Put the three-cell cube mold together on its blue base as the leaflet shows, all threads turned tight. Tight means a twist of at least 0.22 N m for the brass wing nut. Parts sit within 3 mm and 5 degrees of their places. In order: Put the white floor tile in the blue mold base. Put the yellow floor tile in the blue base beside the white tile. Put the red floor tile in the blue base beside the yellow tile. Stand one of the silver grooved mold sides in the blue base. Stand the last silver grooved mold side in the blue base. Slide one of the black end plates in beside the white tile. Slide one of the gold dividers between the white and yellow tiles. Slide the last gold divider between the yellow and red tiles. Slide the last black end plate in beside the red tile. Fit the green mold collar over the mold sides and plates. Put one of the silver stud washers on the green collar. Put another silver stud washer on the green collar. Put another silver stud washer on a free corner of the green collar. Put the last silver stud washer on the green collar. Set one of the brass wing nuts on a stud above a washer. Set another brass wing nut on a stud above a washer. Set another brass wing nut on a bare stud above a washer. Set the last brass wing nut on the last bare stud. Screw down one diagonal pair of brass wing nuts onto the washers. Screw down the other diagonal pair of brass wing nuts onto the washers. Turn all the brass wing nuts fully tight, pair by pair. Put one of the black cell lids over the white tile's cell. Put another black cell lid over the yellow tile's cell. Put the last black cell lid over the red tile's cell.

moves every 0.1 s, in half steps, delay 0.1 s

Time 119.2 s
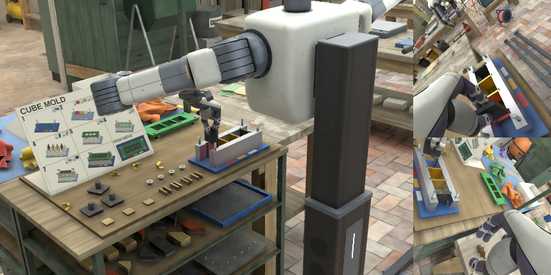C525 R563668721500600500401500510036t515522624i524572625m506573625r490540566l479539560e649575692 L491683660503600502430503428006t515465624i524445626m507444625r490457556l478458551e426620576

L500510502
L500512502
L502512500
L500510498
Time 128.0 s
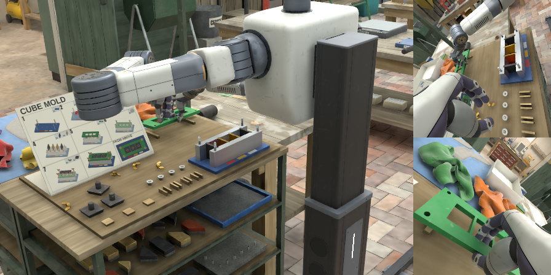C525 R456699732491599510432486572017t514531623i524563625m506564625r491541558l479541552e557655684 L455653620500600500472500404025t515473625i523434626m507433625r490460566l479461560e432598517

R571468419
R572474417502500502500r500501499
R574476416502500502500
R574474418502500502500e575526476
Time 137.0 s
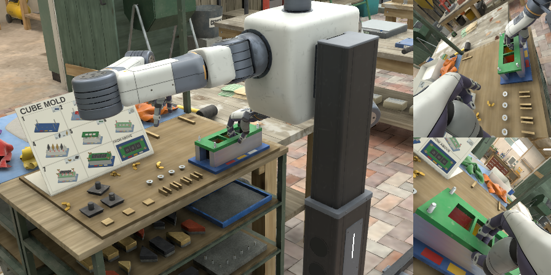C525 R513695667485597519431476568017t516532623i523565626m507564625r490543556l478542551e617670659 L455652619500600500472500404070t515512623i516397625m506457577r490460566l479461560e432598517

hold
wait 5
R500500500500500500500t503521492i499488496m499488494 L504508515t500489502i499506501
Rt501507498i500496499m500496498 L510520533500498500500t500483502i499512501
Rt500499500i500501500m500501500 L519550562500494500500t500485501i499511500
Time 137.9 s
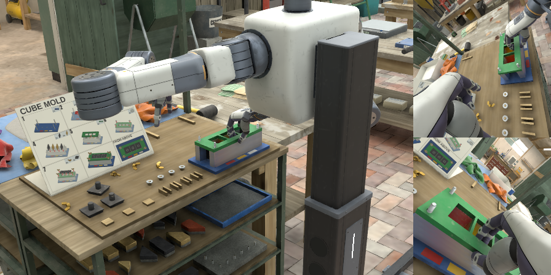C525 R513695667485597519431476568018t516532623i524565626m507565625r490543556l478542551e617670659 L456653621500600500472500404062t515506624i515402626m506457575r490460566l479461560e431598517

R500496500t500497500i499503500m500503500 L525576585500492500500t500490500i500506499
R502478502500498500500t500495500i499505500m500505500 L532596596500492500500t500490499i500508499
R509456511500496500500t499492500i500506499m500506499r500498504l500499501 L532602594502492500500t500488500i500511500
R538444542496486496500i501504500m500504500r500499503l501498505 L527606579502494500500t500488500i500511500
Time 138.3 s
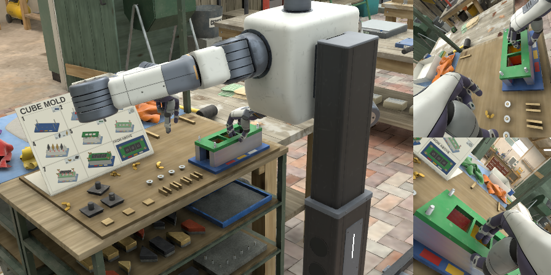C525 R513692668485597519430476567027t516527624i523569626m507569626r490543556l478542551e617670659 L461669638500600499477499403040t515490624i515414625m506457575r490460566l479461560e425607536

R567444572493474493500t499496501i501501500r500498507l500499504e581412606 L521608561502494500500t500490500i500512500
R586450594491466491500m499500500r500499504l500499503e615366621 L515610542t500501500i500502500
R593456601491464491500l500500502e625344590 L509606527t501497499i501506499m500500498r500500499l500500499
R593460601491464489500r500500502e621334556 L503590512t500498500i500505500m500499500r500500501l501500500
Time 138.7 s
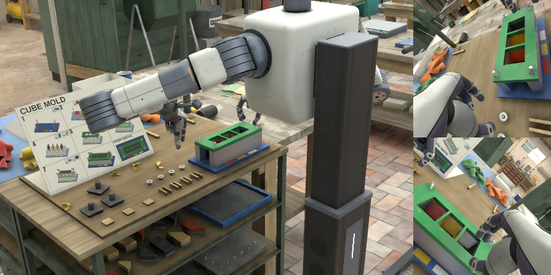C525 R526681682487598512418482555035t515522624i524572626m506572625r490540562l478540556e631655676 L465690649500600500480500402027t515482625i515424626m506457574r490460566l479461560e425621552

R590460594491464489500l500500502e602324539 L500570500t500496500r500500501l501500500
R576464581493470491500r500500502e571336530 L500540496t499500500i499500500m500500501r500500501
R559470567495476493500r500500502l500500502e544368519 L500516498t500495499i500505499m500501500r500500499
R550476560497480494500r500500502l501500501e528416501 L498502502t500498500i500501500m500500501r499500500
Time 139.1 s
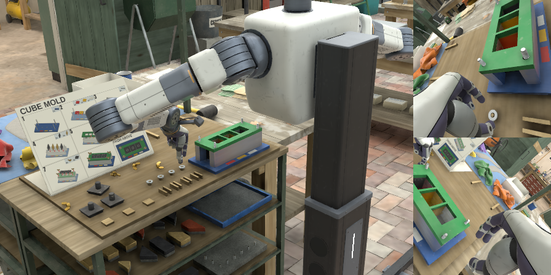C525 R543674699492600505407491535034t515522625i524571625m506572625r490540564l478540558e651621685 L465702650500600500480500402022t515479624i515428625m506456574r490460566l479461560e428628554

R553476564497478492500l501500501e528462481 Lt500497500i500504500m500500499r500500499
R568470578497474490500e524500468 Lt501494499i501508499m500500497r500500497l500500498
R572468580495470491500l500499501e517516472 Lt500501500i500499500m500500501r500500501l499500500
R559480563497474494500e506512487 Li500497500m500500502r500500501l500500501
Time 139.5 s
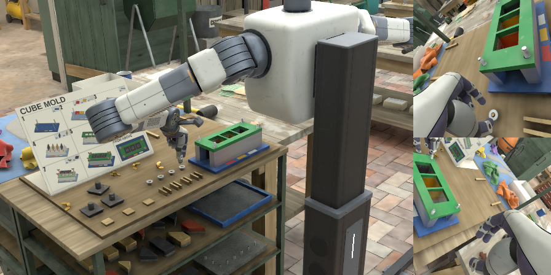C525 R555669713497600502402497520034t515522625i524571625m506572625r490540566l479540559e656611683 L465703650500600500481500402013t516473624i516435625m506457572r490460564l479461558e428628554

R536494540498482496500e500504498
R516502518e500496502
hold
hold
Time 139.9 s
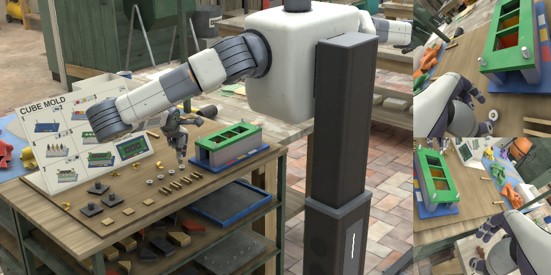C525 R562667721500600500400500509034t515522625i524571625m506572625r490540566l478539560e657613681 L465703650500600500481500402019t515477624i515430625m506457575r490460566l479461560e428629554

hold
L500516502
L498534502
L498544502
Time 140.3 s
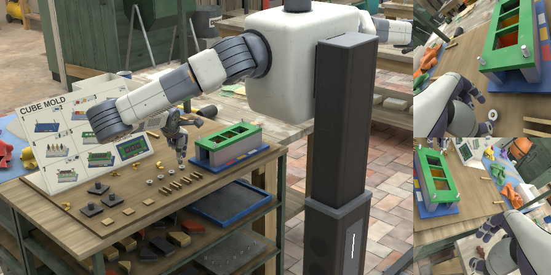C525 R562667720500600500400500509034t515522625i524571625m506572625r490540566l478539560e657612681 L465704650500600500480500402019t515477624i515430625m506457575r490460566l479461560e428629554

L498540500e505512509
R500500500 L500526500
hold
hold
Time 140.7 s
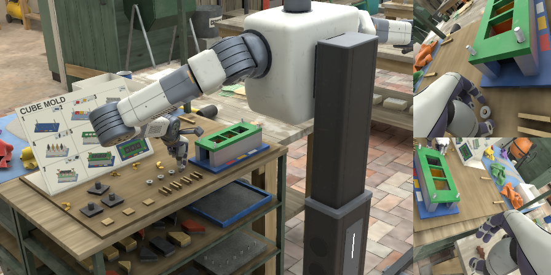C525 R562667720500600500400500509034t515522625i524571625m506572625r490540566l478539560e657612681 L465711650500600500480500402019t515477624i515430625m506457575r490460566l479461560e429632556

hold
Lt500495500i500504500
hold
hold
Lt500497500i500504500
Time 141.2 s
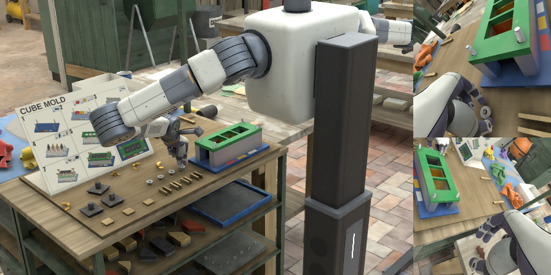C525 R562667720500600500400500509034t515522625i524571625m506572625r490540566l478539560e657612681 L465711650500600500481500402013t515473624i516433625m506457575r490460566l479461560e429632556

Lt500497500
Lt500497500i500504500
Lt500501500i500504500
Lt500502500i500504500
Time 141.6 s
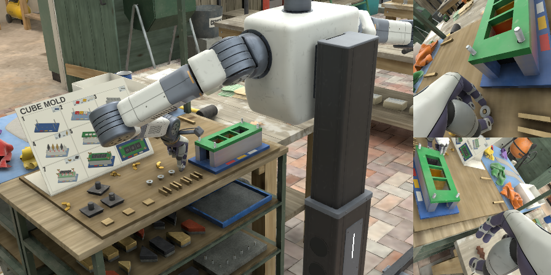C525 R562667720500600500400500509034t515522625i524571625m506572625r490540566l478539560e657612681 L465711650500600500481500402009t515471624i516437625m506457575r490460566l479461560e429632556

Lt500498500i500501500
Lt500492499i500504499m500500498r500500499l500500499
Lt501487497i501507497m500500497r500500497l500500497
Lt501488497i501510497m500500497
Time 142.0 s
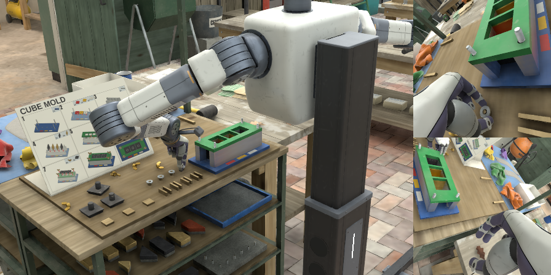C525 R562667720500600500400500509034t515522625i524571625m506572625r490540566l478539560e657612681 L465711650500600500481500402008t515470624i515438626m506457574r490460565l479461559e429632556

L500488500t501488497i502511497m500500497r500500497l501500497
L500464500i502511497m500500497r500500497l501499498
L504430504m500500497l501499498
L511396511m500500497r500500497l500500498
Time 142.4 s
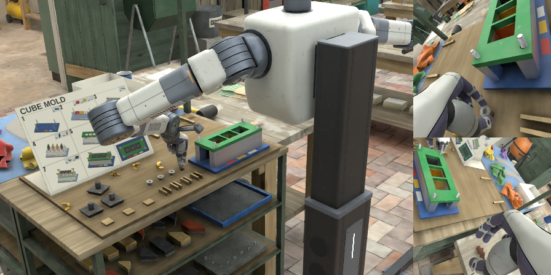C525 R562667720500600500400500509034t515522625i524571625m506572625r490540566l478539560e657612681 L465706650500600500481500402007t515469624i516439625m506456570r490460561l479460556e429631555

L531390530
L558402555498500500500m500500497r500499497l500500498
L584436578e509506604
L597466591m500500497r500499498l500499498e525520623
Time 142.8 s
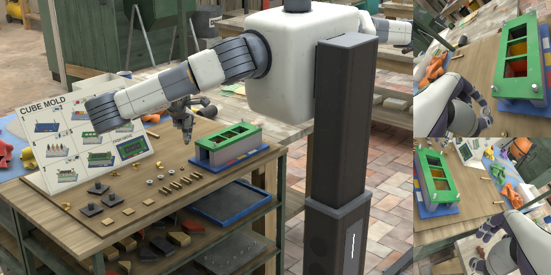C525 R562667720500600500400500509034t515522625i524571625m506572625r490540566l478539560e657612681 L473686657500600500481500402007t515469624i516439625m506456567r490459558l479460553e426625560

L602486596e540528631
L604494596e552530629
L604494596m500499498r499499499l500499499e563528624
L604494596e571520621
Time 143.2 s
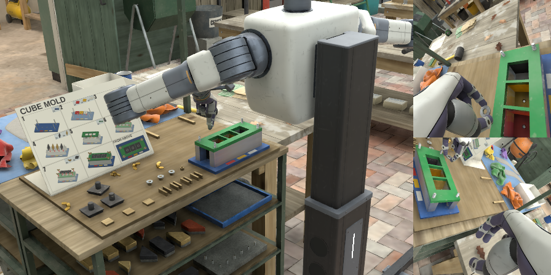C525 R562667721500600500400500509034t515522625i524571625m506572625r490540566l478539560e657612681 L493683677500600499481499402007t515469624i516439625m506456564r490459557l478459552e433630586

L602494594e578512613
L602492596r500498499e585504606
L586502580e579506583
L557518553e557510549
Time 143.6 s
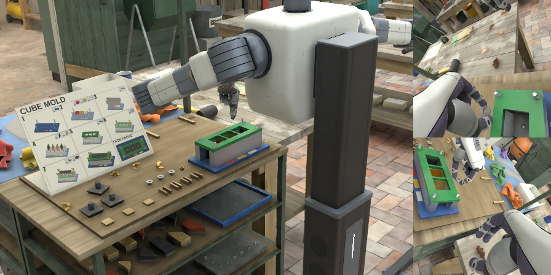C525 R562667721500600500400500509034t515522625i524571625m506572625r490540566l478539560e657612681 L513682696500600499480499402007t515469624i516439625m506455563r490457556l478458551e449633609

L529526525e532514520
Le511508505
L500506500
hold
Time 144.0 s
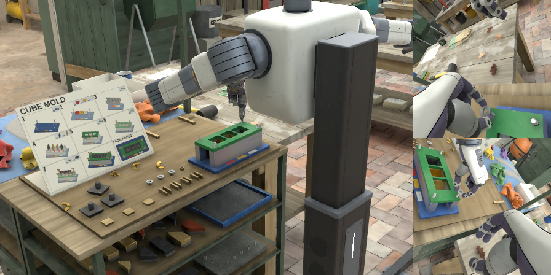C525 R562667720500600500400500509034t515522625i524571625m506572625r490540566l478539560e657612681 L519686701500600499481499402007t515469624i516439625m506455563r490457556l478458551e457634616

hold
L500500498502500500500
L502500496504500500500
L503502494506500501500
